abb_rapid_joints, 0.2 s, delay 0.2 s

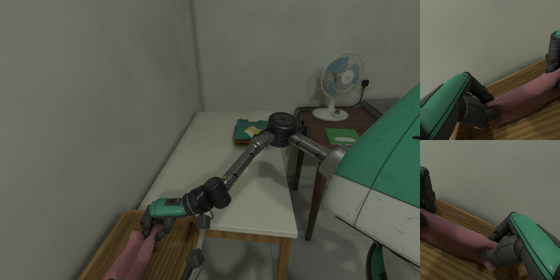R joints 133 47 -109 112 32 -47 98, 689 -69 73, 47 30 -83, 87 0 50, 5, tips 14 32 126, 17 53 126, 5 52 126, -12 47 121, -28 49 109. L joints 82 40 -51 112 26 -64 63, 688 73 77, 48 -30 -83, -87 0 -50, 5, tips 16 -32 125, 19 -52 126, 5 -52 126, -12 -47 122, -27 -49 109. Torso joints 70. Base. Camera 425 248 553, 20 -85 -48, -98 -18 -9
T_ROB_R: MoveAbsJ [133.2,46.8,-109.3,111.7,32.5,-46.6,97.9], vmax, fine, tool0;
T_ROB_R: g_MoveTo 5.1;
T_ROB_R: Set_thumb [14.3,32.0,125.5];
T_ROB_R: Set_index [16.6,52.8,126.0];
T_ROB_R: Set_middle [4.7,51.5,126.5];
T_ROB_R: Set_ring [-12.3,47.2,120.9];
T_ROB_R: Set_little [-27.9,48.6,108.9];
T_ROB_L: MoveAbsJ [82.5,40.4,-50.8,112.3,26.1,-63.8,62.5], vmax, fine, tool0;
T_ROB_L: g_MoveTo 5.3;
T_ROB_L: Set_thumb [15.7,-31.6,125.4];
T_ROB_L: Set_index [19.1,-52.1,125.9];
T_ROB_L: Set_middle [4.6,-51.7,125.8];
T_ROB_L: Set_ring [-12.4,-47.2,121.8];
T_ROB_L: Set_little [-27.1,-49.1,109.5];
Set_torso [69.8];
Set_base [0.0,0.0,0.0];

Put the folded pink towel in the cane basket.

T_ROB_R: MoveAbsJ [135.3,47.4,-111.0,113.9,40.3,-47.5,95.5], vmax, fine, tool0;
T_ROB_R: g_MoveTo 0.0;
T_ROB_R: Set_thumb [18.1,64.4,112.6];
T_ROB_R: Set_index [19.0,35.5,119.4];
T_ROB_R: Set_middle [4.5,42.2,121.7];
T_ROB_R: Set_ring [-11.9,44.8,119.7];
T_ROB_R: Set_little [-27.8,48.5,108.9];
T_ROB_L: MoveAbsJ [82.0,41.4,-50.6,114.6,30.8,-68.5,62.7], vmax, fine, tool0;
T_ROB_L: g_MoveTo 0.0;
T_ROB_L: Set_thumb [18.3,-62.9,112.9];
T_ROB_L: Set_index [19.9,-36.5,118.9];
T_ROB_L: Set_middle [4.7,-43.6,121.5];
T_ROB_L: Set_ring [-12.1,-46.6,121.2];
Set_torso [68.9];
